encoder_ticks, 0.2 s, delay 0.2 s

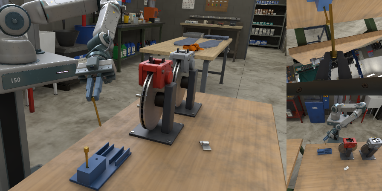R joints -69 73 -69 126 -48 -5 -33, 570 -40 961, 57 -65 -51, 81 56 20, 11. Torso joints 582. Base. Camera 1093 -480 1195, -58 75 -32, 78 63 5
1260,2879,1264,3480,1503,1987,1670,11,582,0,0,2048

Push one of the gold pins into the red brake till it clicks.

1292,2543,1389,3511,1654,2205,1632,0,583,0,0,2048
